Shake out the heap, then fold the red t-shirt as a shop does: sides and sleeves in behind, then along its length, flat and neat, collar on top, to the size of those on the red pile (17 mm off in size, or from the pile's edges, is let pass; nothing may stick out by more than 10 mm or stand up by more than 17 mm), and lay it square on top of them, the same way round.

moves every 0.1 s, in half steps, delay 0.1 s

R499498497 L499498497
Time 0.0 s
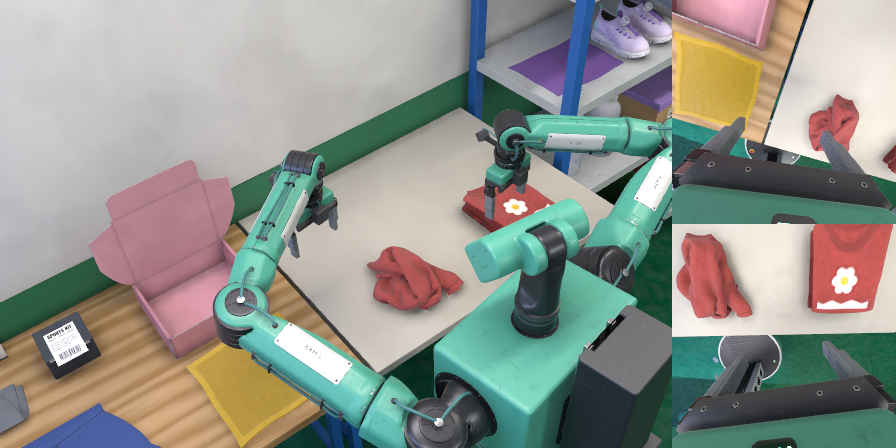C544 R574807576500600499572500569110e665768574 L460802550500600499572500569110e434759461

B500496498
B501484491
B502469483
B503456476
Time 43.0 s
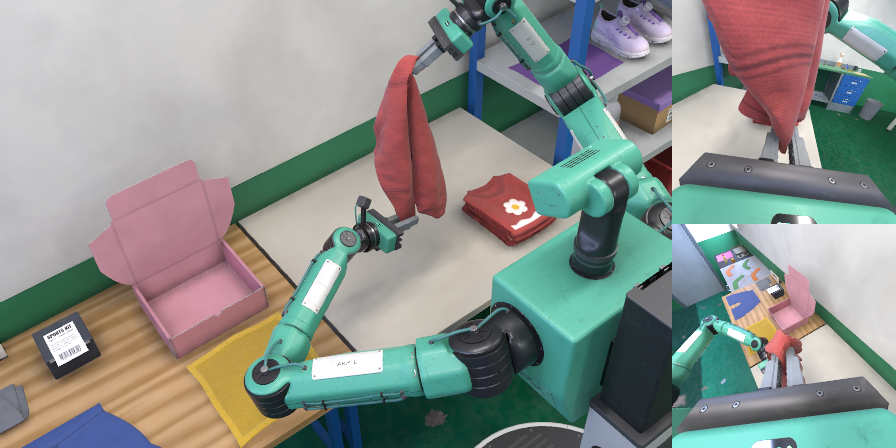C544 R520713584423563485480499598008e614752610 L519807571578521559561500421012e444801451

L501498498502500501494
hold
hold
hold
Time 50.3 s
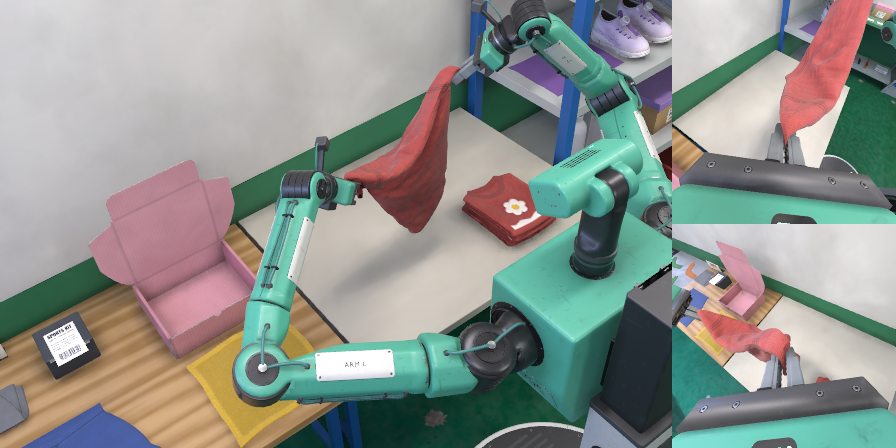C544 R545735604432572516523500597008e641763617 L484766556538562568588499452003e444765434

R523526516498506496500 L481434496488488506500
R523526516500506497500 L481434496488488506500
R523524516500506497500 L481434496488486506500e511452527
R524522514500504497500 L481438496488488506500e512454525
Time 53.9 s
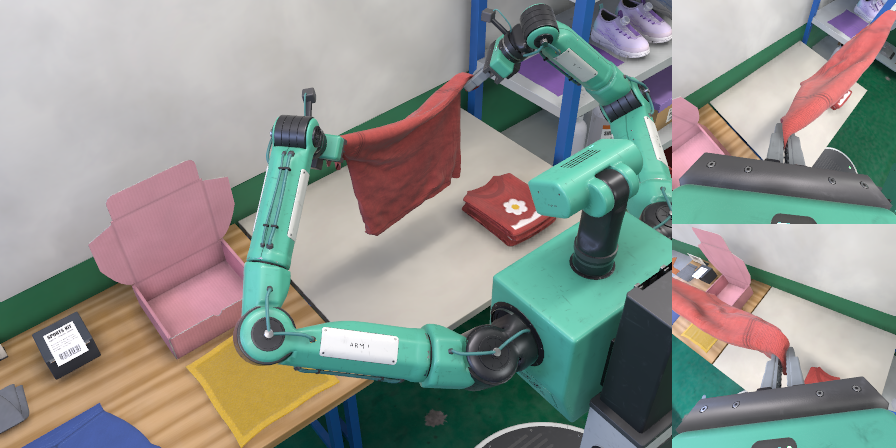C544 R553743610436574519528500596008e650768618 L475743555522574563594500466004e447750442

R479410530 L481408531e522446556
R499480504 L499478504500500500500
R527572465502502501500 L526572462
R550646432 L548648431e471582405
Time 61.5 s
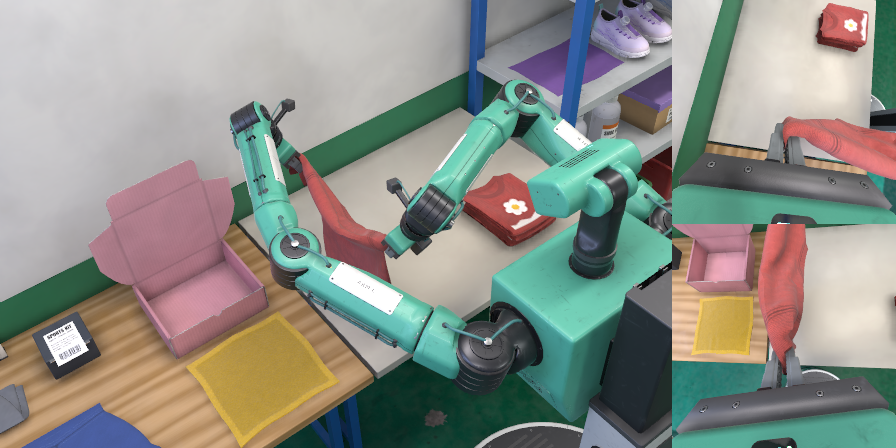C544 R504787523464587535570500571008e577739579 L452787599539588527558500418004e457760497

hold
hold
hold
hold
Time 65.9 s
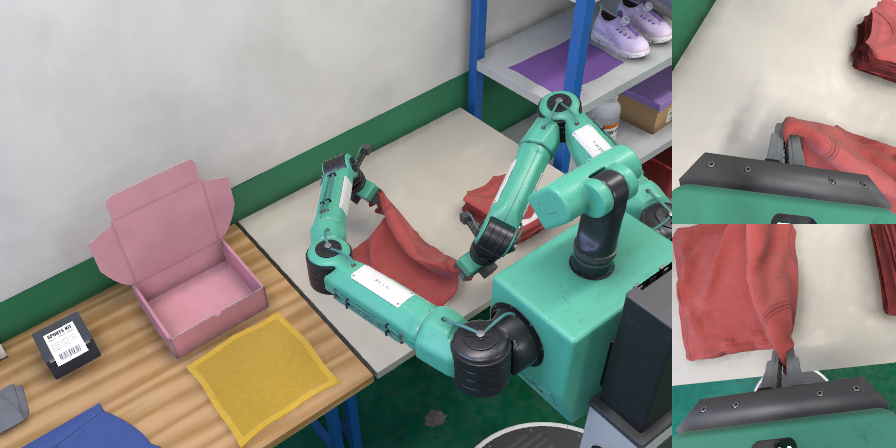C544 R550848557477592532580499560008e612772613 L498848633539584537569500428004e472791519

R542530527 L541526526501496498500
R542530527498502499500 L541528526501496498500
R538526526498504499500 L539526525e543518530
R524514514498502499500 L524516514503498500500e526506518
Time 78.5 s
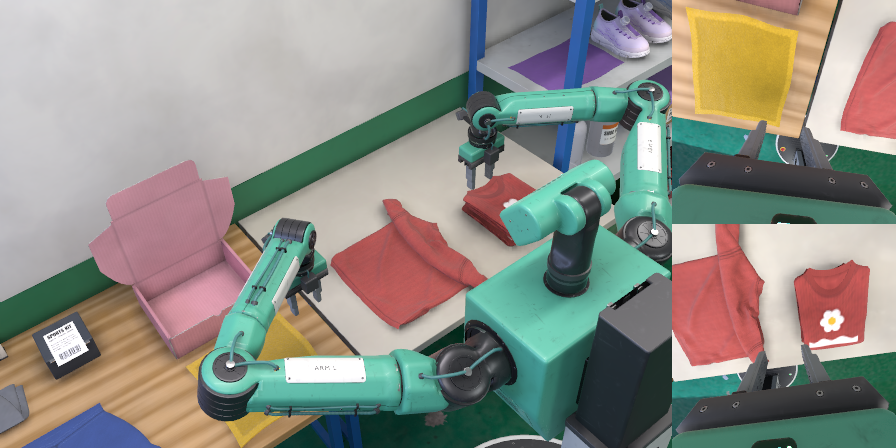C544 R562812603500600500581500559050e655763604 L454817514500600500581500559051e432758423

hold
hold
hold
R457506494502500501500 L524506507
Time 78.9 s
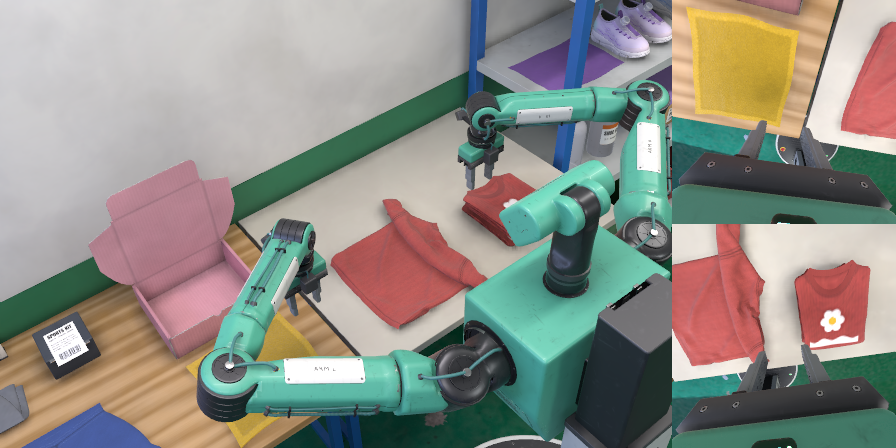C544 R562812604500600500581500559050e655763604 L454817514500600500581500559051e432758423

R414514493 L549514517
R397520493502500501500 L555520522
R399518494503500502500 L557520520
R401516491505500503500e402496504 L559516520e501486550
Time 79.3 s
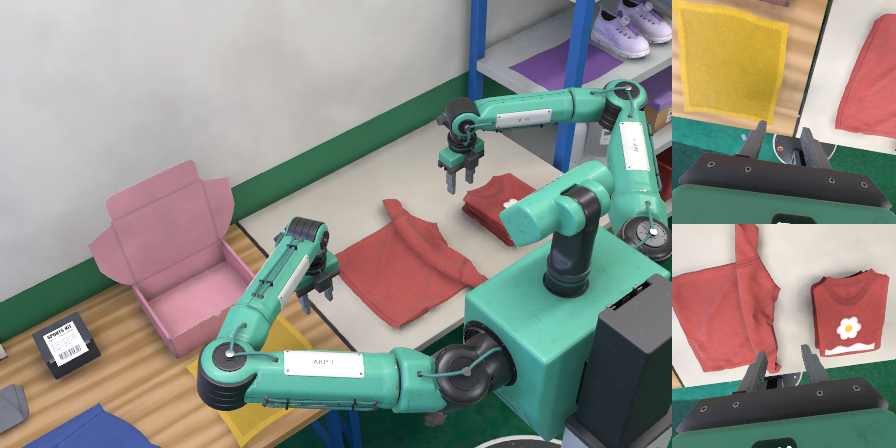C544 R547815603500600501581500559050e641762607 L462820517499600500581500559051e431757429

R401516491e401496498 L559514520500502500500e504484554
R401516491502502504500 L559516520e504488557
R400518493502502504500 L559518520e504494557
R400518493505500503500 L558518522e506494558
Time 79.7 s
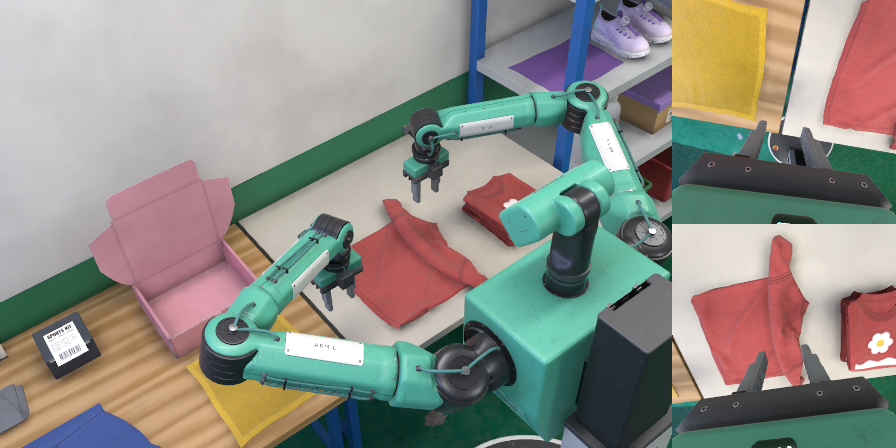C544 R526819601498600503581500558050e619762607 L475824522499600500581501558051e432754441

R400516493 L558518522e507494559
R400516493502500504500 L559516520e509496560
R403518492502500504500 L557516520501502498500e512498560
R415526489 L543522518e510502551
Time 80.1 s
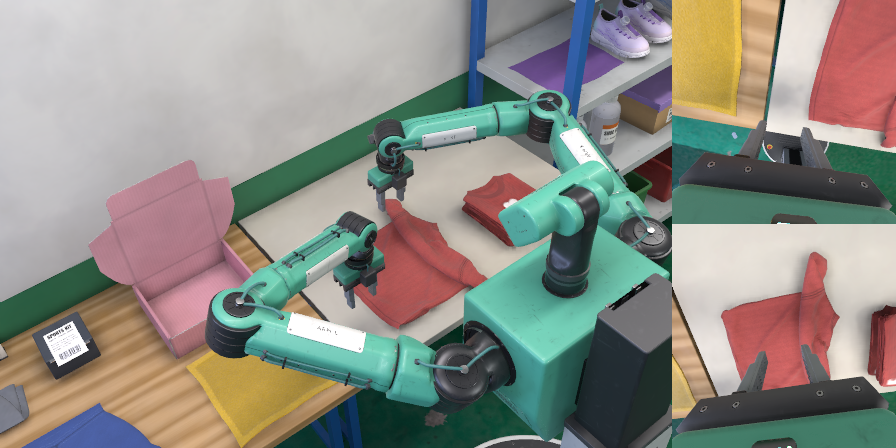C544 R503823600497600504581500558050e598764603 L487829527499600500581501558051e434753453

R424534483 L533526516
R429538482 L526526516
R431538480 L526526516
R432538481 L526526516
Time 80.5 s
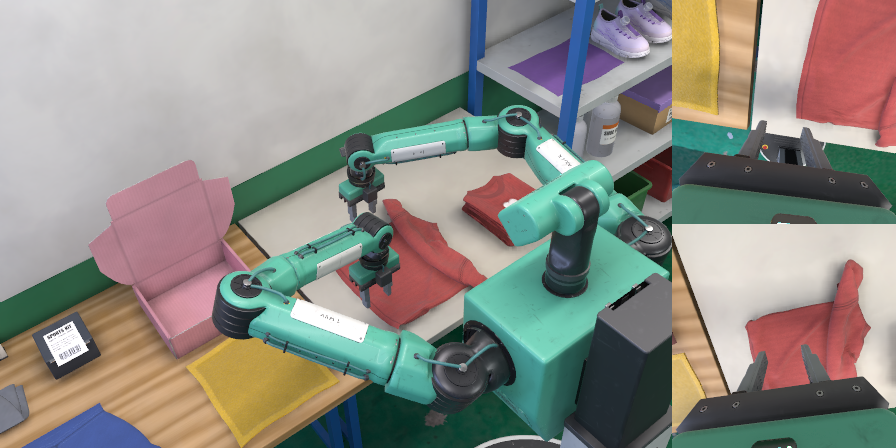C544 R485831597497600505581500558050e581769596 L495834530500600500582500557051e436753463

R432538481 L527526514
R431538480 L527528514
R438534481 L525524513
R462520488 L517514507
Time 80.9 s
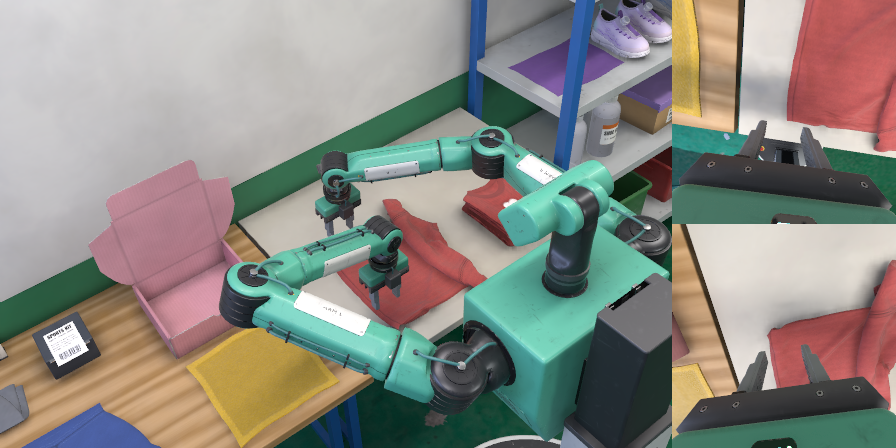C544 R470840593497600505581500558050e565776585 L500840534500600500582500557051e438756471

L506504502
R504496501
hold
hold
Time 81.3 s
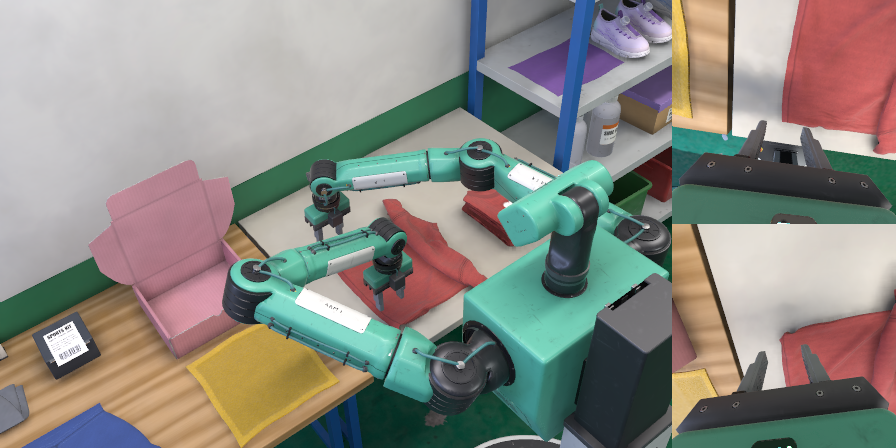C544 R465842591496600505581500558050e560778581 L502842535500600500582500557051e438757474

hold
hold
R502498501
hold
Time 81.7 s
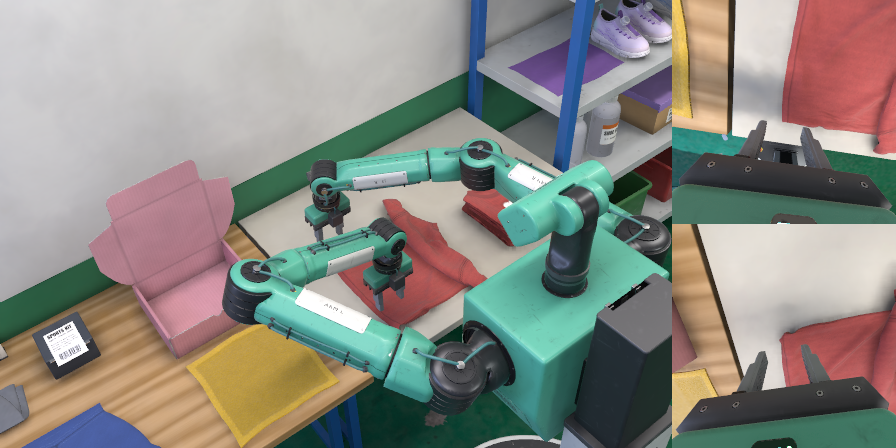C544 R465842591496600505581500558050e560778581 L501843535500600500582500557051e438757474

R503498500
hold
hold
R506520499498502499500 L507520500
R507542497497502498500 L513542499e505520523
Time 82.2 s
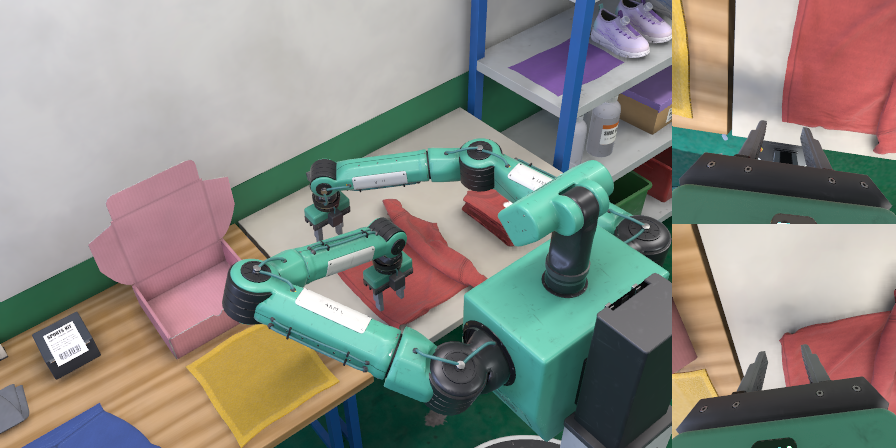C544 R465843592496600505581500558050e560778581 L502843535500600501582500557051e438757474

R507554497495500497500 L514554500e506526529
R508552496495500497503 L513552499e504528525
R508550496495500497500 L514552498
R508548496495498497500 L513548499
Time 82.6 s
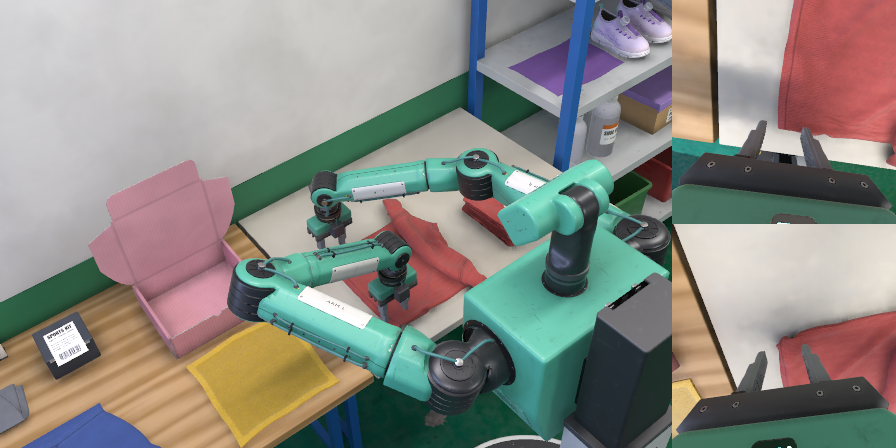C544 R466855591499600502582500557053e558784580 L504855535500600500582500557051e439762479

R506538499 L510538500
R503528500 L506528499
R503522500 L503522500
R504520498 L501522498
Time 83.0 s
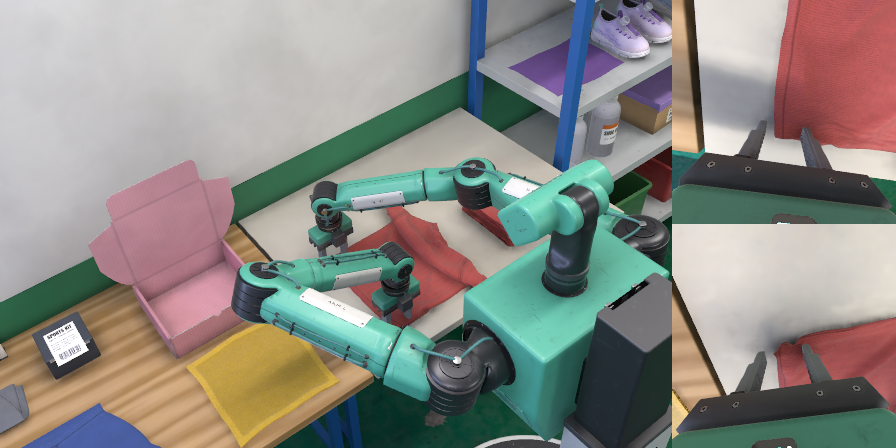C544 R466863591500600500581500558053e557790578 L505863535500600500582500557051e440767482

R503512500
L502502501
hold
hold
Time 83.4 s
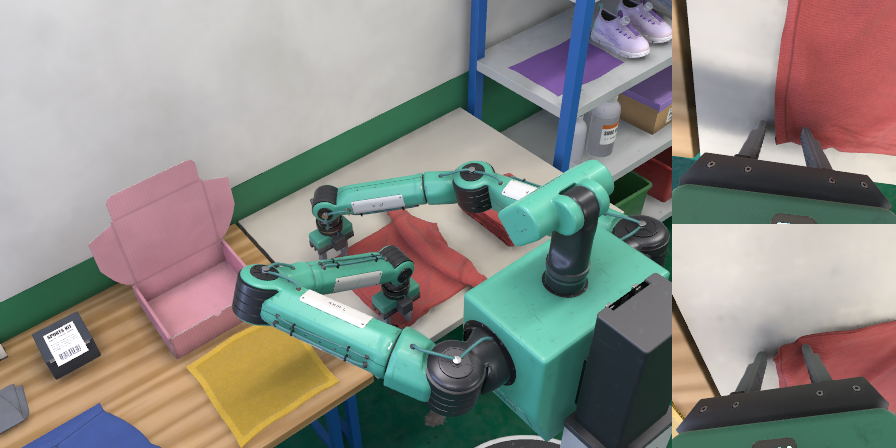C544 R466865591500600500581500558053e557792577 L505865535501600501582499557050e439769483

L501502498
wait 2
R504498498
R504500498500500500493 L501502498499498502495
hold
R503500500 L501502498499500502500
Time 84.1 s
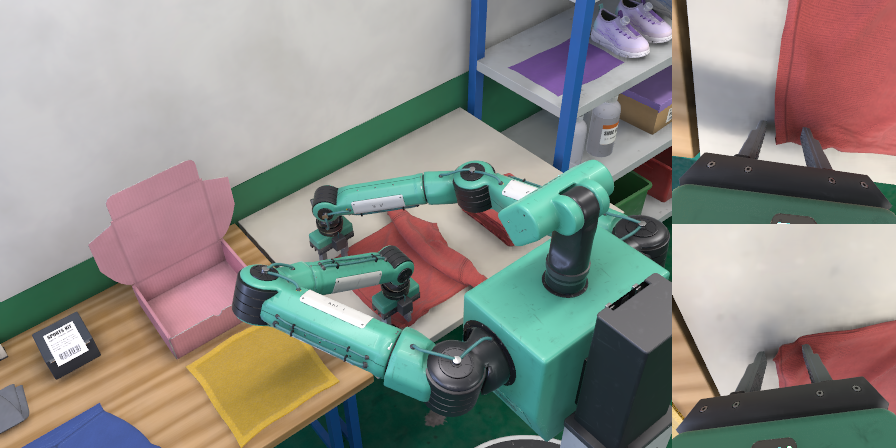C544 R466865591500600500581500558046e557792577 L506865535501600501582499558046e439769483

R503500500499500502493 L501502498499500502494
hold
L500502500499500502497
hold
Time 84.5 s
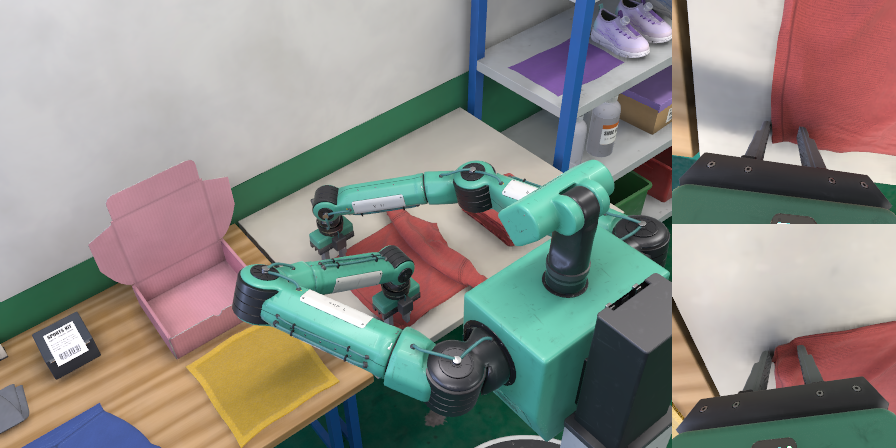C544 R466865591500600500581500558039e557792578 L506865535500600501582499558040e439769483

hold
R503500500500500500490 L501502498499500502493
R503500500500500500490
R501500498500500500503
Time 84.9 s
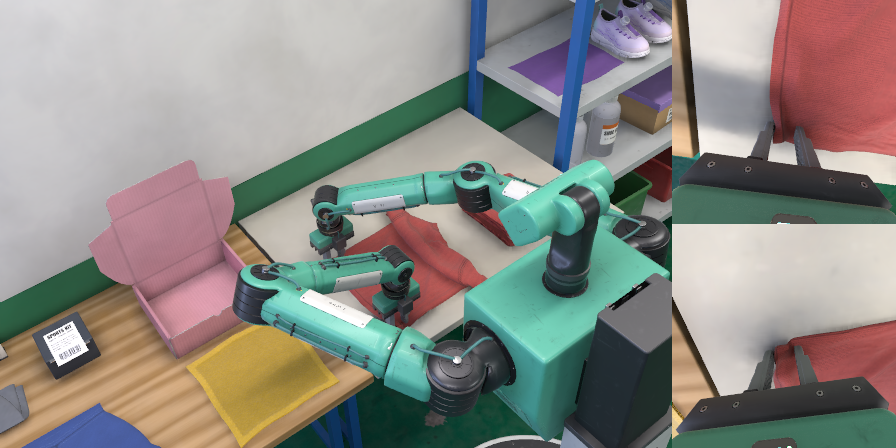C544 R466865591500600500581500558029e557792578 L506865535500600501582499557030e440769483

hold
hold
R503500500502500501490 L501502498499500502493
R503500500502500501490
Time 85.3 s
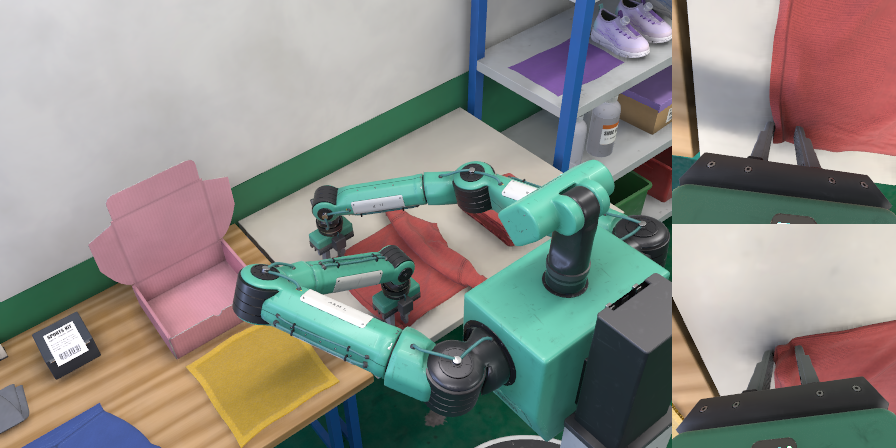C544 R466865591500600500582500558032e557792577 L506865535500600501582500557030e440769483

hold
R503500500499500502504
R503500500499500502496 L500504497500500500494
hold
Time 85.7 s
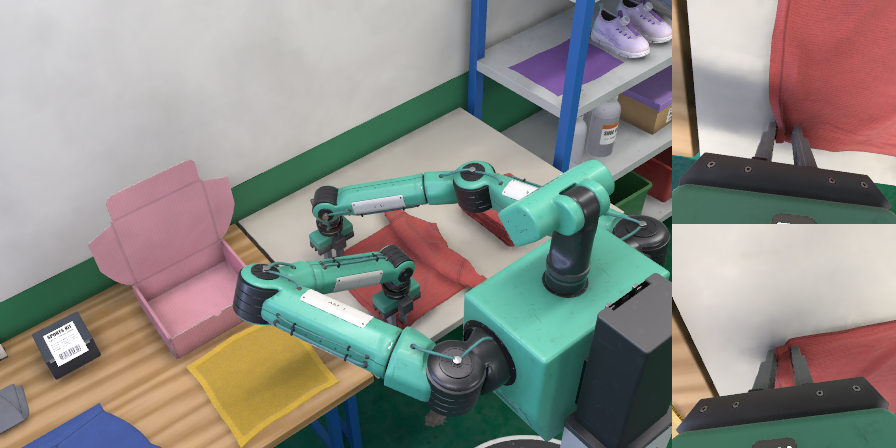C544 R466865591500600500581500558026e557792578 L506865535500600500582500557018e440769483

hold
hold
R501500498500500500491 L501502498497500500492
R501500498500500500491
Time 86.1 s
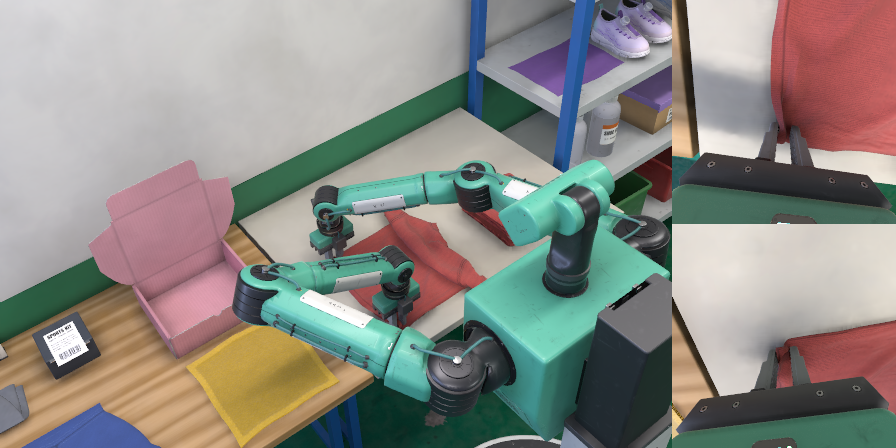C544 R466865591500600500581500558018e557792578 L506865535500600501582499557018e439770483

R502500497500500500503
hold
hold
R503500500500500500493 L501504498499500502497
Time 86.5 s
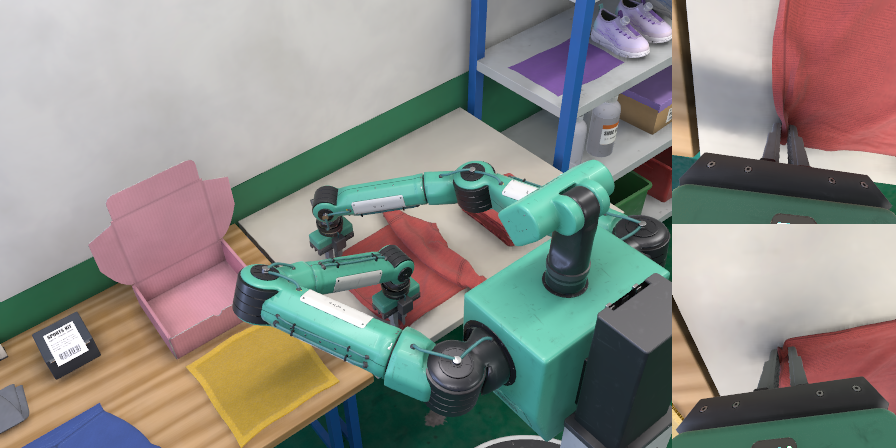C544 R466865591500600500581500558013e557792577 L506865535501600500582499557011e440770483

R503500500500500500493 L501504498499500502497
hold
R503500500499500502503
R503500500499502502495
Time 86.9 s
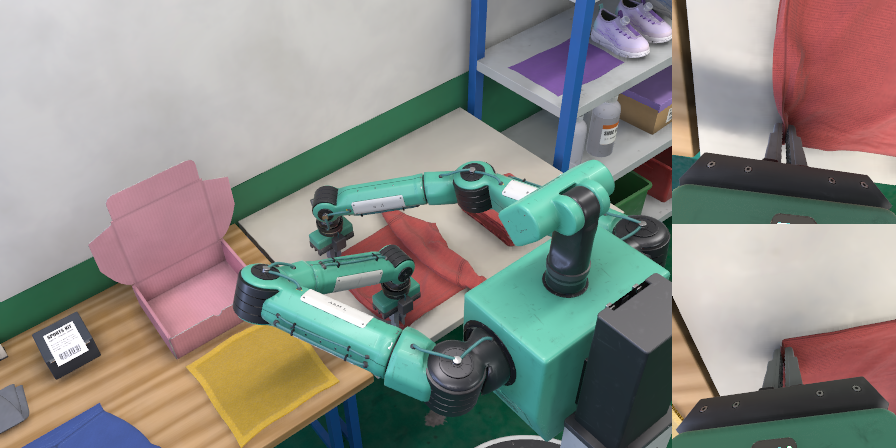C544 R466865591500600501581500558005e557792577 L506865535500600500582500557007e440769483

hold
R503500500500500500500
hold
hold
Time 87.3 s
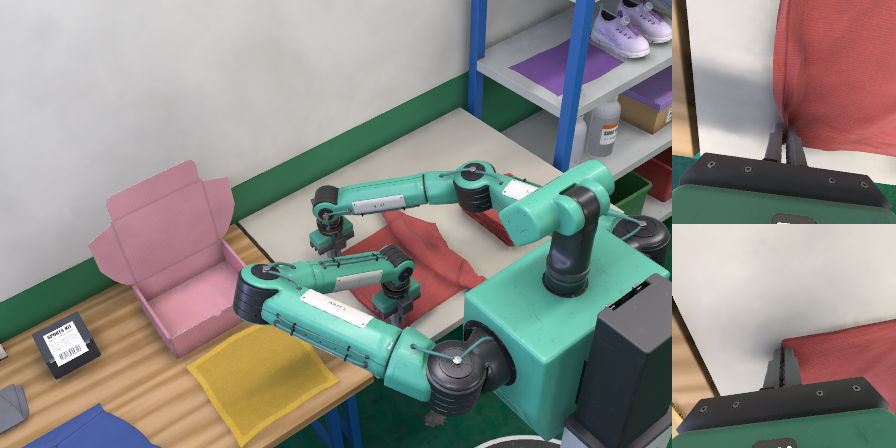C544 R466865591500600500582500558004e557792578 L506865535500600500582500557007e440769483

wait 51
R509468504 L508472503e505480503
R517438510 L516442509e506462502
R522422513 L521426512502500501495e510458503
R522424511 L522426511e510462503
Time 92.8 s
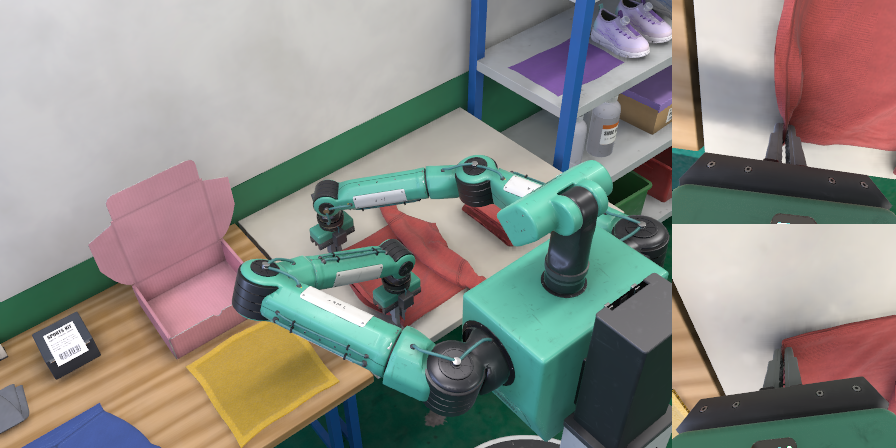C544 R467859592500600500582500558004e559788581 L507859536500600500582500557006e441765483

R519422511 L522424511e510462503
R520426509 L520428509e512466504
R525426513501502498500 L521426512500502497500e512468501
R532426518502504497500 L524426515502504497500e510466497
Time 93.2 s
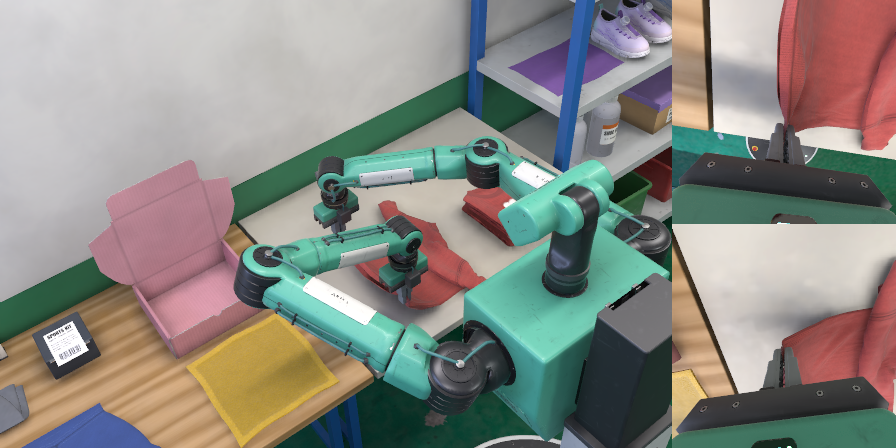C544 R471843595500600500582500558004e564779585 L511843538500600500582500557004e443757483

R535424520502504497500 L525426513502504497500
R536424518501504496500 L526426511502504497500
R536426518502504494500 L525426513502504497500
R536426518503504495500 L525426513502504497500
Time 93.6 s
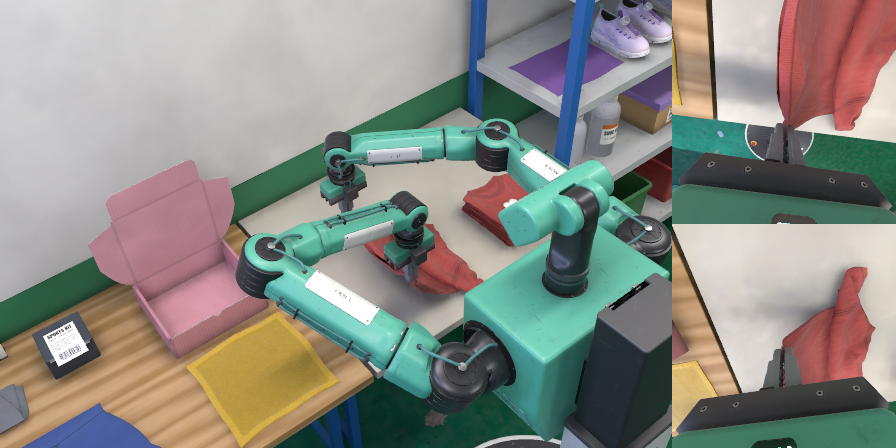C544 R479825600503600502584497555004e571768589 L516825542503600502584497555004e446748483

R534424517502506497500 L525426513503506495500e514470500
R536424518502506497500 L525426513503506495500
R536426518503504495500 L525424513502504497500
R536428518502506497500 L524426512501506498500
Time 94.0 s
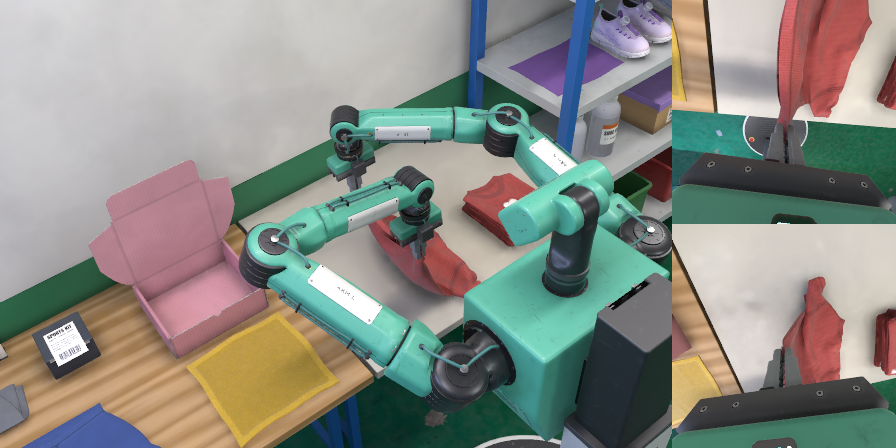C544 R486809604506600504585493552004e576759591 L521809545506600504585493551004e449741483

R540434516500512503500 L517434504499512502500
R547440513496518509500 L508442499497518508500
R551442511495520514500 L504444498495520514500e524468507
R551444511495520514500 L502446497495520514500e527466507
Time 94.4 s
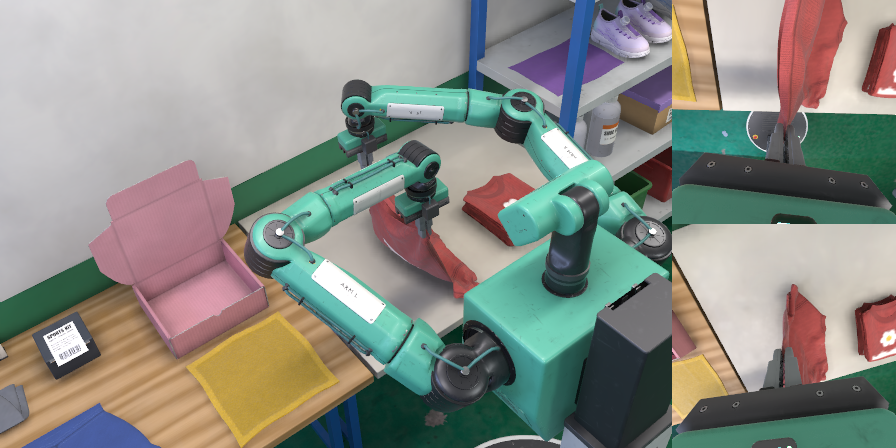C544 R494797607504600503589495544004e584754594 L524797546504600503590495544004e452737483

R549444510495522514500 L501444496495522514500
R546444511494522513500 L501444496495522514500
R548444512495520511500e555480512 L501446496495520514500
R550444513496520512500e559480510 L501444496497520515500
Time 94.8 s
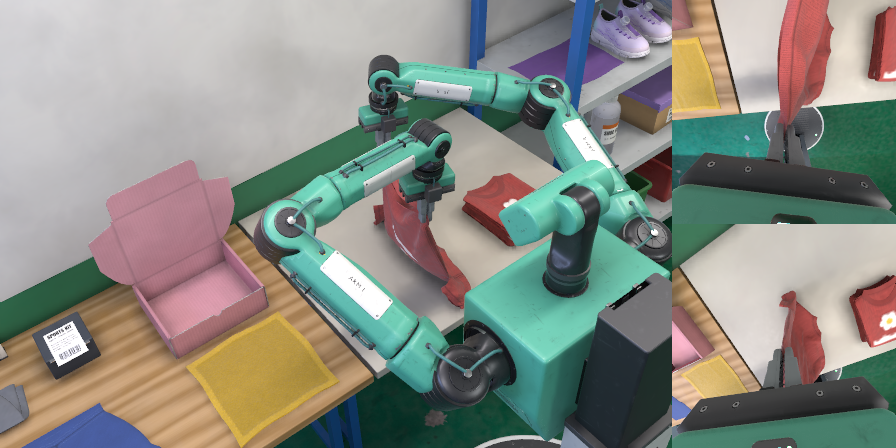C544 R504785610493600499595507530004e598750599 L524785546494600499595506529004e457729484

R549442510495522514500e559484510 L501444496497522515500
R547444509495522514500 L499444494495522514500
R542450500500524514500 L486452495498524513500
R535458488501528516500 L473458493501528516500e509472477
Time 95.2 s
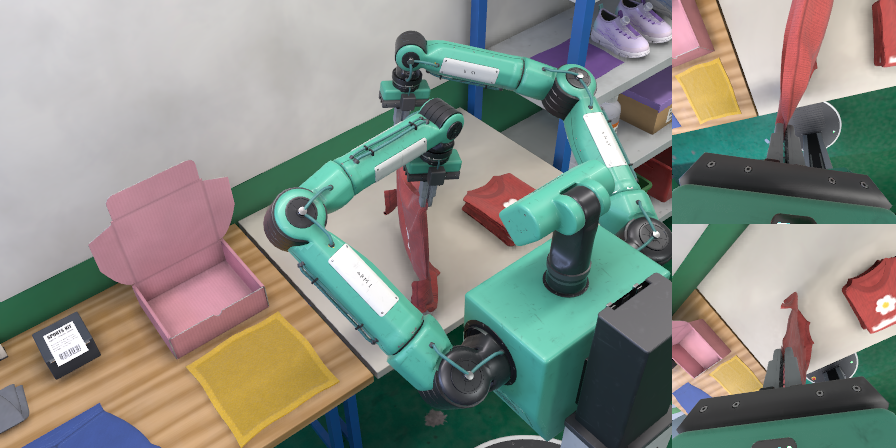C544 R516771613482598498598518511004e615745601 L523771545482598498598518511004e463723485

R533460481501530516500 L464460492503528517500e512460462
R534458480503528517500 L465458490505528518500e514458456
R537458482503528517500 L467458491505530518500e511464456
R536460484502528518500 L467460494503530517500e505476465
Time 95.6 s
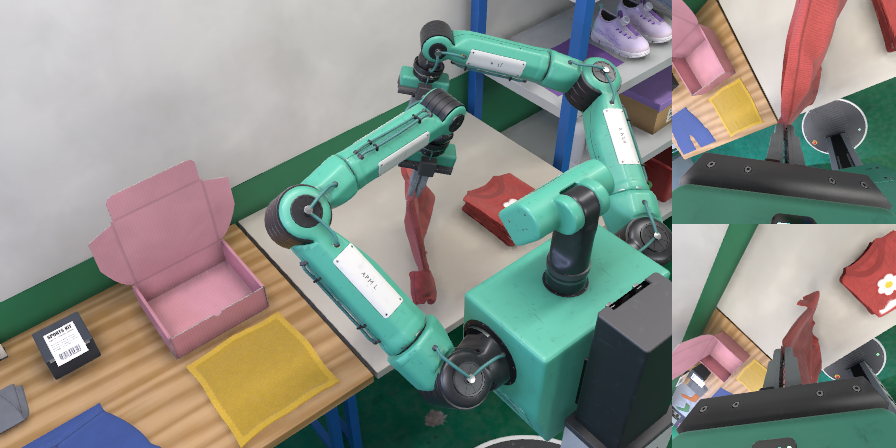C544 R522764610472596505596529493004e625742601 L517764544472596504596528493004e465716478

R534460483502530518500 L465460495502530518500e504478463
R534460483501530516500 L466460493502530518500e506476460
R536458484501528516500 L469458492503528517500e499484463
R535460481503530517500 L469460495504528515500e491498471
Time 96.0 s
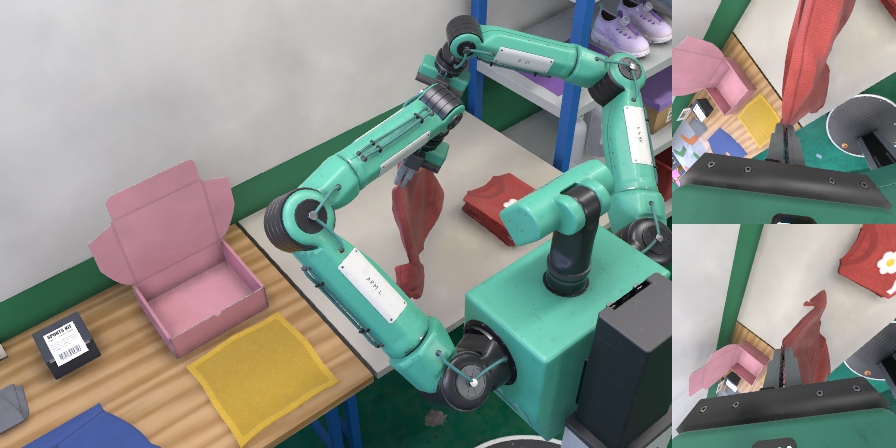C544 R531754607461591514586542471003e639739599 L509754543461591514586542471004e466709466

R533472474504532512500 L469472502505532513500e479510478
R533484467504534508500 L469484510506534509500e471518479
R532490461505534506500 L468490511505534506500
R533490460505534506500 L470490511505534506500
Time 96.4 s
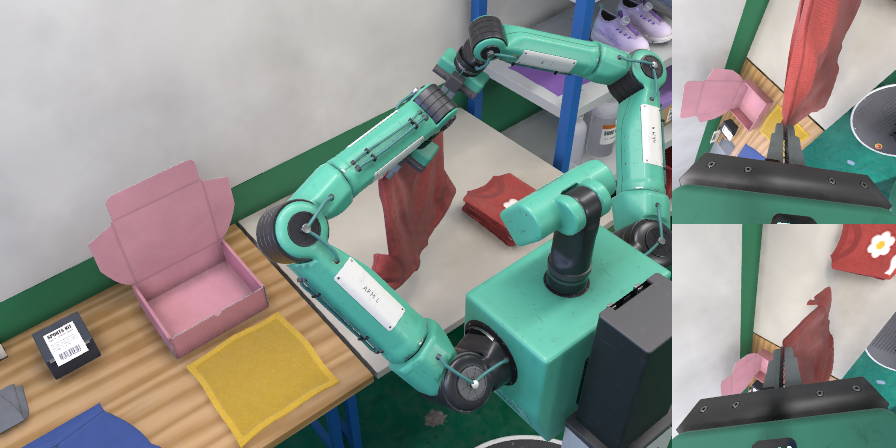C544 R537750602458587525575549455003e646737597 L503749544458587526575549455004e463711462

R533490460505534506500 L472490512507534507500
R533490460505534506500 L472490512507534507500
R534490458504534505500e511470478 L473490510505534506500
R532490461504532505500 L476490510505532506500
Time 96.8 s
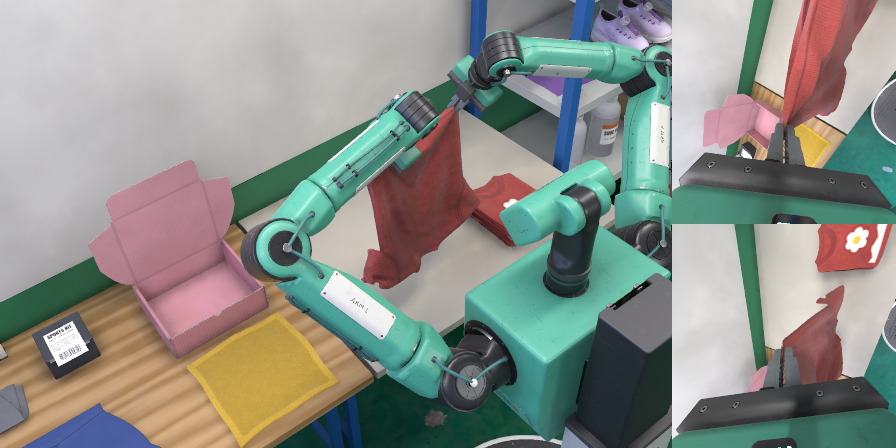C544 R544748594462584539558555440003e650732594 L496748548462584540559554440004e455717458

R520492475503520502500 L485492504504520505500
R509496491502508501500 L494496501
hold
L503500500500500500500
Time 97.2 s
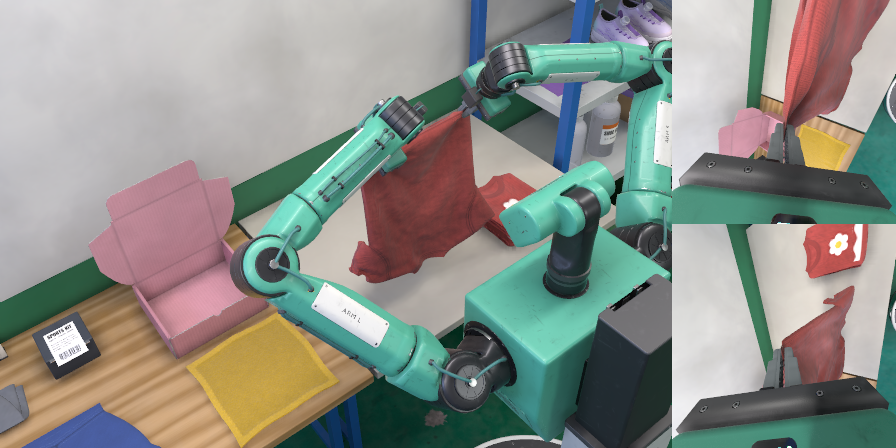C544 R549746589467582547547558433003e651728591 L493746549467582547547558433004e451721455

hold
hold
hold
L501498498
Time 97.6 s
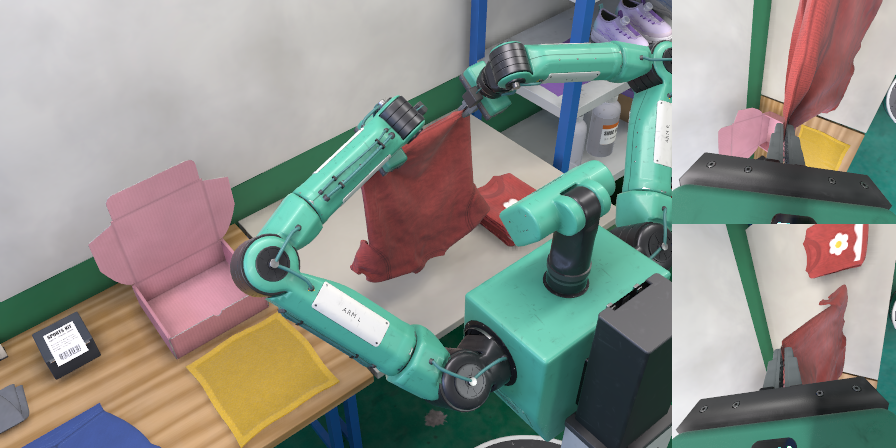C544 R549747589467582547547558433003e652728591 L493746549467582547547558433004e451721455

hold
hold
hold
hold
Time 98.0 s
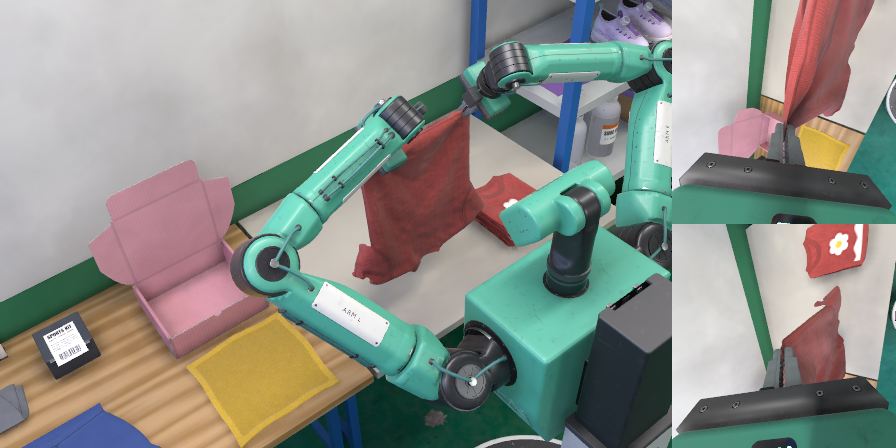C544 R549747589467582547547558433003e651728591 L493746549467582547547558433004e451721455

hold
hold
hold
hold
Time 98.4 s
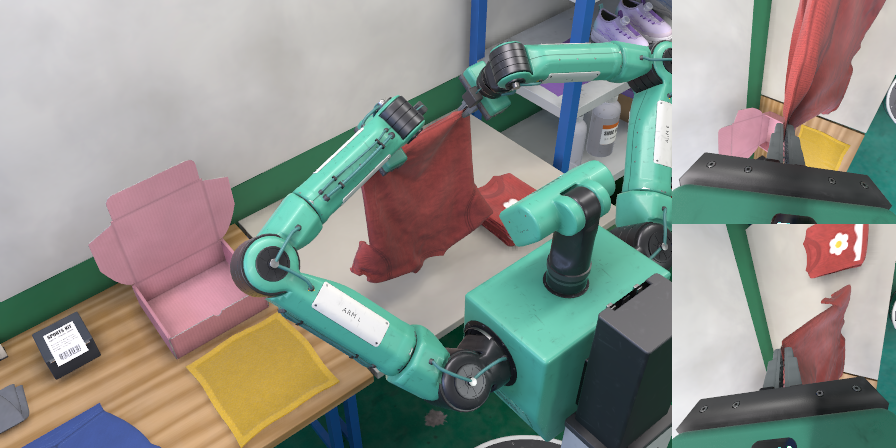C544 R549747589467582547547558433003e651728591 L493746549467582547547558433004e451721455

hold
hold
hold
hold
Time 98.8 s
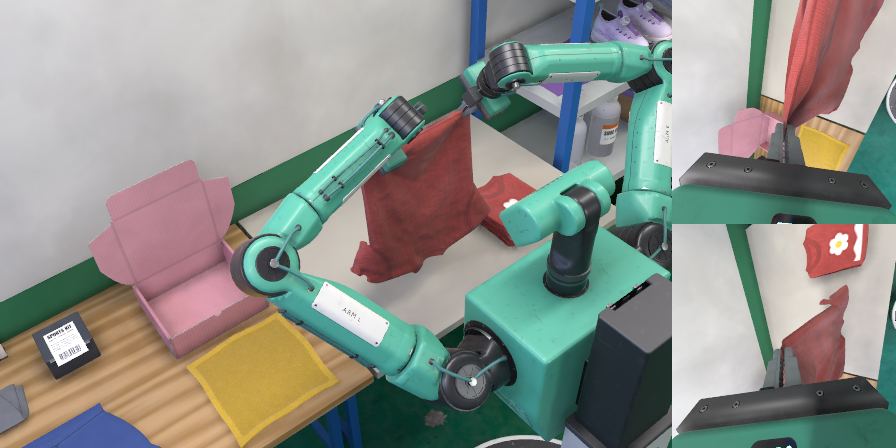C544 R549747589467582547547558433003e651728591 L493746549467582547547558433004e451721455

hold
hold
hold
hold
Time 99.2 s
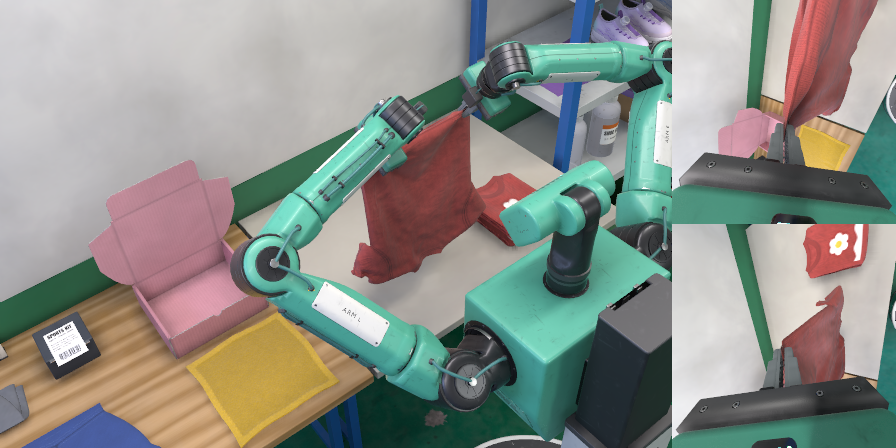C544 R549747589467582547547558433003e651728591 L493746549467582547547558433004e451721455

hold
hold
hold
hold
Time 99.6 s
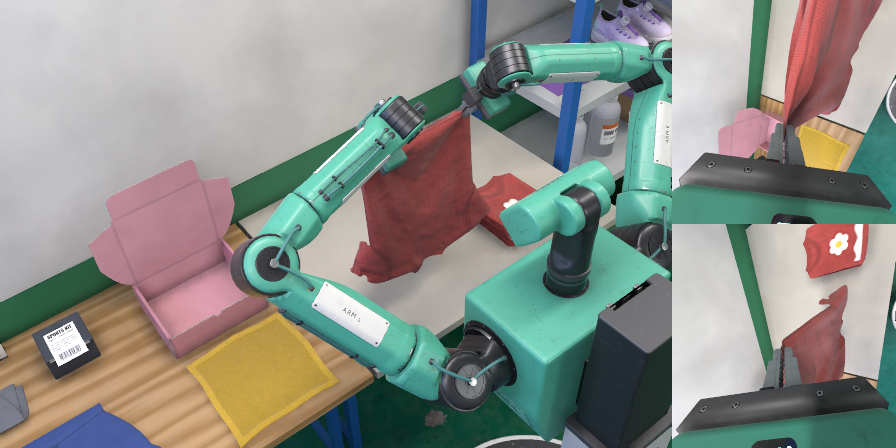C544 R549747589467582547547558433003e651728591 L493746549467582547547558433004e451721455

hold
hold
R509508477498500499500 L507506476498500499500e498500486
R517516456 L515516454497500498500e493502475
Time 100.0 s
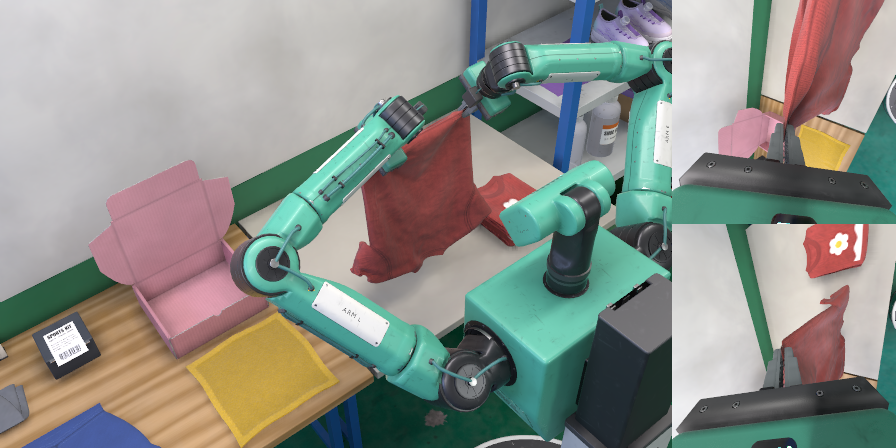C544 R549747589467582547547557433003e651728591 L493747549467582547547557433004e451721455

R522518445498500499500 L519518442e491504471
R522516445497500498500 L518518444497500498500e490506473
R521518449 L516520446
R520520451497500498500 L517520448497500498500
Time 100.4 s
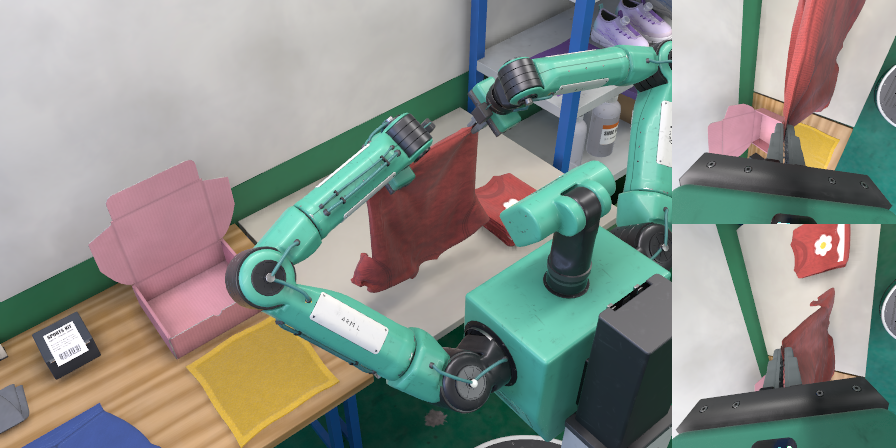C544 R554751576468583545548556432003e653727589 L497752536468583545548555432004e449722447

R520520451495502497500 L518520447497500498500
R520520448495502497500 L519520445495500497500
R522524442493500495500e499488492 L522522442493500495500e494504474
R524528439492500494500 L524526439490502493500e495504472
